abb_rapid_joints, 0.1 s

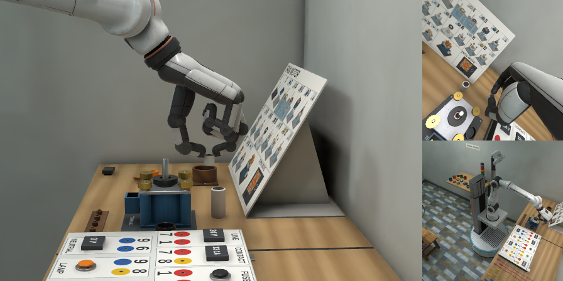R joints -6 -1 103 -4 46 -25, 629 106 137, 2 1 -100, 97 25 2, 2, tips 24 49 155, 26 82 157, 9 64 89, -14 61 80, -31 60 73. Torso joints 302. Base. Camera 672 -1046 390, -4 98 -19, 100 4 0
MoveAbsJ [-6.3,-0.8,103.4,-3.9,46.4,-24.8], vmax, fine, tool0;
g_MoveTo 2.1;
Set_thumb [24.3,49.2,154.8];
Set_index [25.5,81.6,157.0];
Set_middle [9.0,63.7,89.2];
Set_ring [-14.0,61.2,80.0];
Set_little [-31.4,59.7,72.6];
Set_torso [302.4];
Set_base [0.0,0.0,0.0];

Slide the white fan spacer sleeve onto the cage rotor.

MoveAbsJ [-9.5,-6.8,106.8,-8.3,50.3,-20.8], vmax, fine, tool0;
g_MoveTo 0.0;
Set_thumb [24.6,56.1,151.7];
Set_index [26.5,74.6,153.2];
Set_middle [9.0,63.7,89.0];
Set_ring [-14.2,61.5,79.7];
Set_little [-30.9,59.8,72.4];
Set_base [0.0,-0.1,0.0];
